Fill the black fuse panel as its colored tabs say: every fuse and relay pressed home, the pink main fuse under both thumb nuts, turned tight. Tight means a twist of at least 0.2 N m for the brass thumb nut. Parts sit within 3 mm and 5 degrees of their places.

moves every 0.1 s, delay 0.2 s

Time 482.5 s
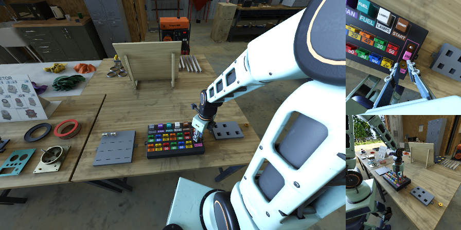C550 R532640330500600500572500569025e536502275

R500500500500502500511
hold
hold
hold
R500499500
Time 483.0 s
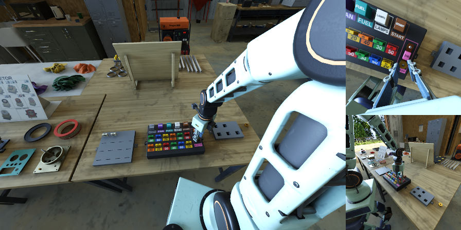C550 R532640330500600500574500567034e536502275

R500491500
R503483501500497500510
R518482507500485500500
R534487513500474500500
R544496517500467500500
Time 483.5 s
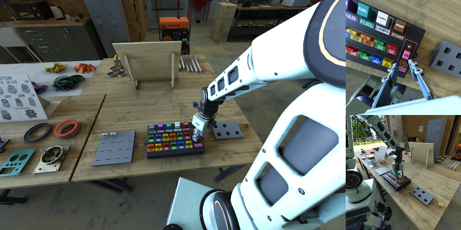C550 R532638329500600500574500567036e536501271

R548504517500464500500
R549508518500463499500
R549508518500464499500
R548508517500464499500
R549508518500463499500
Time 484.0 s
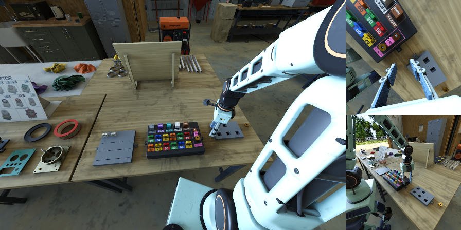C550 R555635338499600500522500597046e543503277

R549508518500463499500
R549508518501463499500
R548508518501463500500
R548508518501463500500
R548508518501464499500
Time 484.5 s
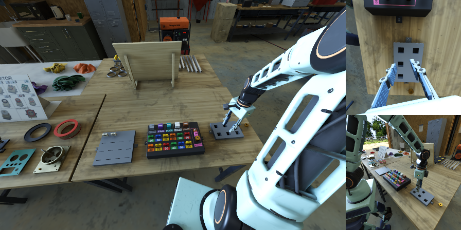C550 R582639348500600499456501590046e558510288

R548508518501464499500
R547508518500464499500
R547509517500465499500
R538513514501471499500e531525505
R528517510501477499500
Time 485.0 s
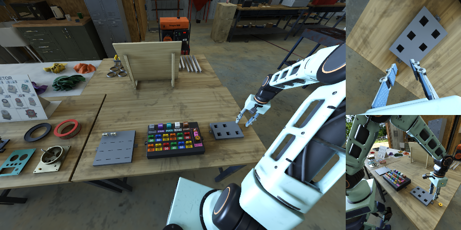C550 R608644358500600499408500540046e577522295

R514517505501487499500
R504513502501495500500
R500507501
R500502500500500499500
R500500500
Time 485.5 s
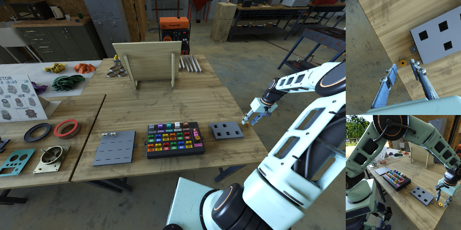C550 R621651363499600500400499506046e588532298

hold
hold
hold
R500504499
R500508499
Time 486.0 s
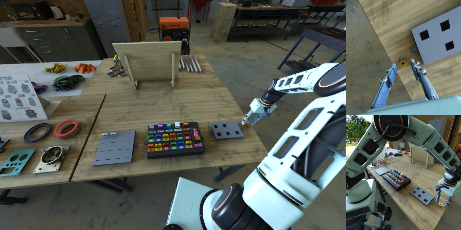C550 R621652363500600500400500506046e588533298

R500509499500499501500
R500507500
hold
R500502500
hold
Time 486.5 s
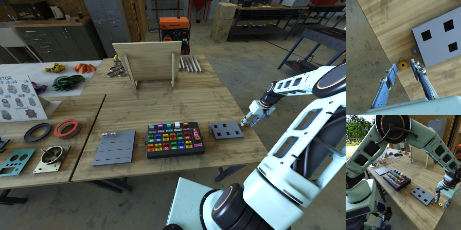C550 R621655362499600500400499505046e589534299

hold
hold
R500500500500500500460
R500500500500500500460
R500500500500500500460
R500500500500500500464
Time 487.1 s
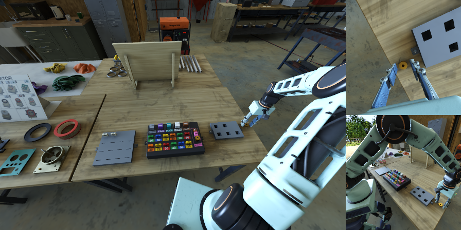C550 R621656362500600500400500505041e589534299

hold
hold
hold
hold
R500495500500499500500
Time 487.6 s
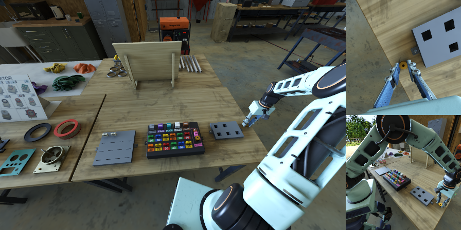C550 R621656362500600500400500505026e589534299

R499486500500497500500
R490479498500485500500
R477478495500467500500
R466480493500454499500
R459485492500450499500
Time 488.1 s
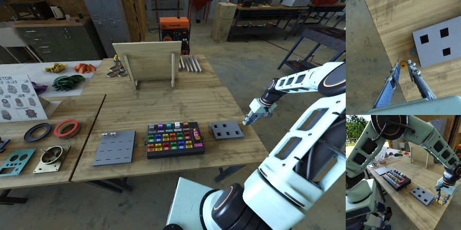C550 R618650362500600500401500488026e588531297

R457490492499449500500
R457492492499448501500
R457492492499448501500
R456491492499448500500
R456491492499449500500e497492489
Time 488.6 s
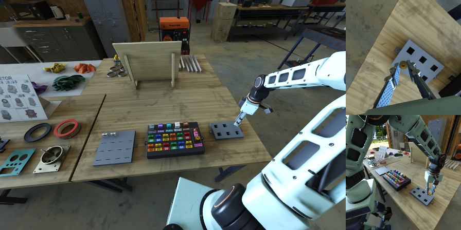C550 R595643357500600500454500411026e583521288

R456491492499449500500e499494490
R457492491499448501500
R456492492500448501500
R457491492500449501500
R457491491499449500500
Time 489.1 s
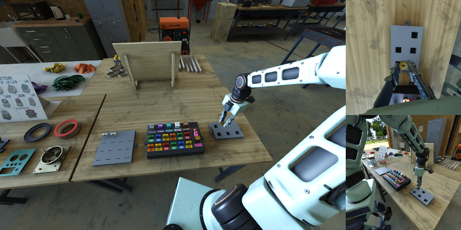C550 R572638353501600499549499413026e580517283

R457492491499448500500
R455492492499448501500
R456492492499448501500
R457492492499449501500
R460497492499454501500
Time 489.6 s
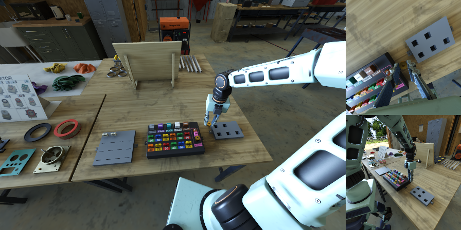C550 R548633348501600499600498492026e580516282

R468505493499463501500e514519518
R478511496500474501500e518523519
R490512499500488501500e511516513
R497509499
R500505500
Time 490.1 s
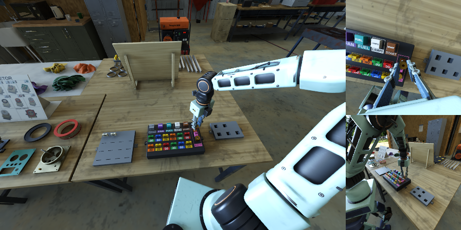C550 R531635345501600499581500558026e584523289

R501502500500500500500
hold
hold
hold
R500500500
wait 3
R500501500
R500502500
R500502500
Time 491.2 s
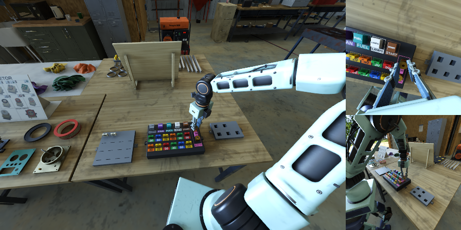C550 R531637345501600499581500559026e585525291

R500503500
R500504499
R500505500
R500505500
R500504500
